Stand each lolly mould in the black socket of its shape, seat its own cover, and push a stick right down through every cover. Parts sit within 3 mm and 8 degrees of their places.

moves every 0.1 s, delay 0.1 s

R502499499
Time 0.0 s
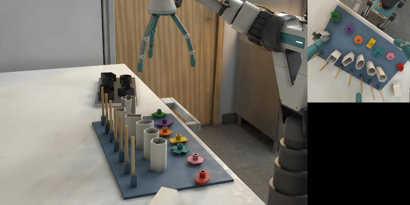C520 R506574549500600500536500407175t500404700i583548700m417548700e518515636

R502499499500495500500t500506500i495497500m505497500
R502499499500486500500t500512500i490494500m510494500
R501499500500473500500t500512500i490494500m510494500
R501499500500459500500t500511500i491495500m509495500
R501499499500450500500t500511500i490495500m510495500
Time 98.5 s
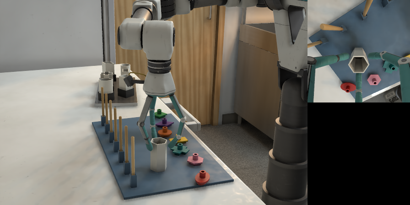C520 R504618499500600500568500573047t500470699i525515700m474515699e506534587

Rt500504500i496498500m504498500
Rt500504500i495498500m504498500
Rt500504500i495498500m504498500
Rt500500501i499499500m501499500
Rt500504499i494496498m507496498
R502498500t500507498i491495497m510495497
R501489500
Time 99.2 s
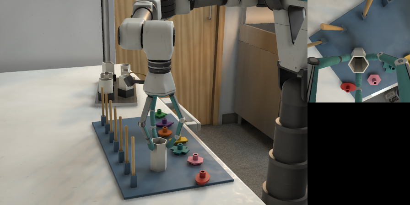C520 R504618499500600500568500573038t500474700i522512700m478512700e506534587

R501477502
R497464513
R493457526
R488459543500499500500
R484467557500498500500
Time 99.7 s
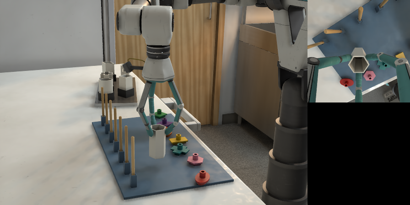C520 R502606505500600500568500574037t500475699i521512700m478513699e504528594

R482478566500497500500
R480485571500497500500
R480489572501497500500
R480491572501496500500
R480492572501496499500
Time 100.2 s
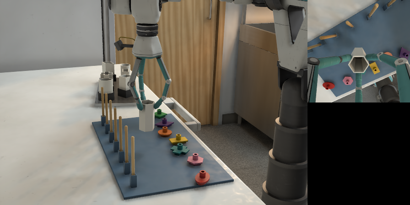C520 R494599533499600500565501576037t500475699i521512700m478513699e502525621

R479493572501496499500
R479493573501496499500
R480493573501496500500
R480493573e522496564
R480493573500497500500e525495561
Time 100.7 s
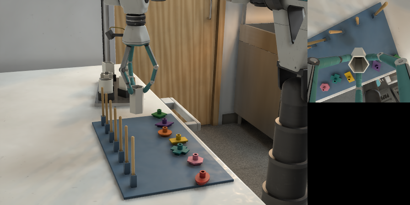C520 R485597561500600500561500580037t500475699i521512700m478513699e508524647

R480492573500496500500
R479492573500496500500
R480492573501496500500
R480493572501496500500
R480493572
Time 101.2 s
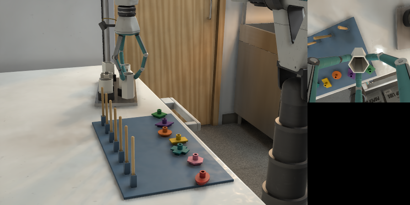C520 R477595590500600500556500583037t500475699i521512700m478513699e519523669

R479492572501497500500
R479492573501497500500
R479492573501496500500
R480493573501496500500
R480492573501496501500
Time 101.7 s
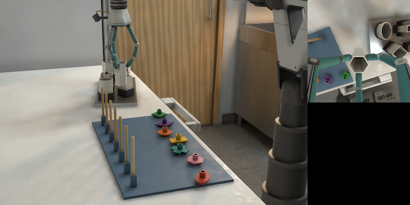C520 R468592619500600500552500585037t500475699i521512700m478513699e531523682

R480492573501496501500
R480492573500496501500
R480492573500496500500i491496497m508494497
R480493573500497500500
R479493573501497500500
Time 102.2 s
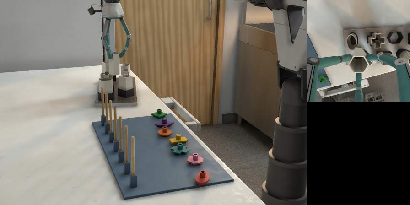C520 R460590645500600500548500588037t500475699i521512699m478512699e538524688

R480496572501497501500
R481502568501497501500
R483512562501497501500
R486525551i492495498m509496498e496502498
R490535539e494504497
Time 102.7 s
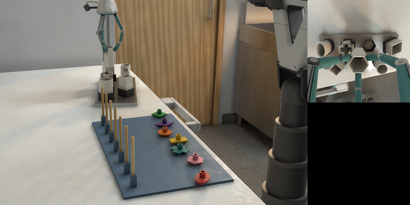C520 R452593674500600500544500590037t500475699i521513699m477512699e540524690

R494536525
R498531514
R500520506
hold
hold
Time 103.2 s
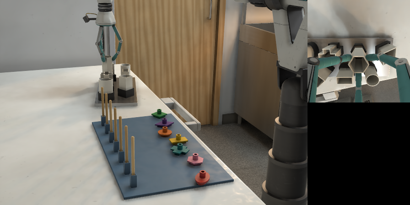C520 R450604681500600501544499590037t500475699i521512699m478513699e540525690

R502500499
hold
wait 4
R502498498
hold
hold
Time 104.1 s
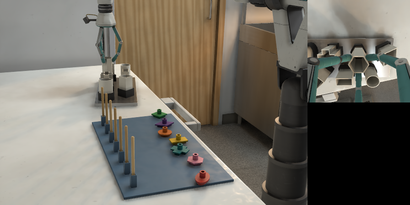C520 R450605681500600501544500590037t500475699i521512699m478513699e540526690

hold
R502502499499499500500
R502506500499498500500
R502510500
R501513500
R501517499
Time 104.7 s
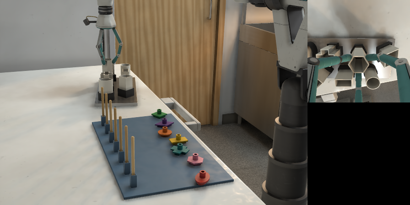C520 R450607681500600500543500590037t500475699i521512699m478513699e540526690

R501522499
R502521499
R502518499
hold
Ri492494498m509496498
